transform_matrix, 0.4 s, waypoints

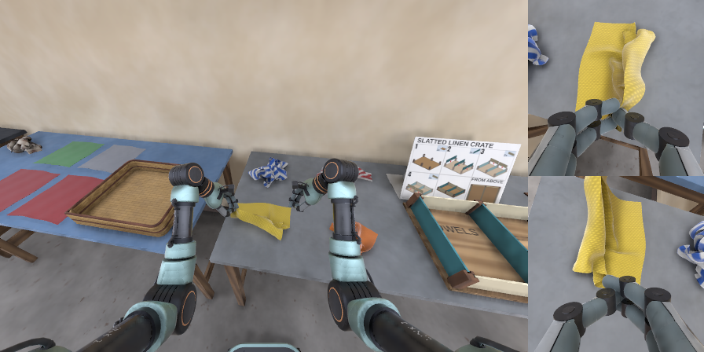R 558 -111 148, 22 43 -87, 97 1 25, 0, tips 0 4 141, 12 -7 143, -12 -6 143. L 553 117 131, 20 -44 -88, -98 0 -22, 0, tips 0 5 142, 12 -4 144, -12 -5 145. Base. Head 0 42. Camera 135 0 671, 74 0 -67, 0 -100 0
right matrix: -0.112 0.969 0.222 0.558 0.903 0.006 0.430 -0.111 0.416 0.249 -0.875 0.148; gripper: 0.000; thumb: 0.000 0.004 0.141; index: 0.012 -0.007 0.143; middle: -0.012 -0.006 0.143
left matrix: -0.090 -0.976 0.196 0.553 -0.900 -0.005 -0.437 0.117 0.427 -0.216 -0.878 0.131; gripper: 0.000; thumb: 0.000 0.005 0.142; index: 0.012 -0.004 0.144; middle: -0.012 -0.005 0.145
base: 0.000 0.000 0.000
head: -0.001 0.732

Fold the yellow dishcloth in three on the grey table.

right matrix: -0.122 0.962 0.244 0.579 0.904 0.006 0.427 -0.111 0.409 0.273 -0.871 0.165; thumb: 0.000 -0.005 0.145; index: 0.012 0.004 0.147; middle: -0.012 0.004 0.147
left matrix: -0.093 -0.971 0.221 0.578 -0.907 -0.009 -0.421 0.116 0.410 -0.240 -0.880 0.151; thumb: 0.000 -0.016 0.129; index: 0.012 0.013 0.135; middle: -0.012 0.012 0.135
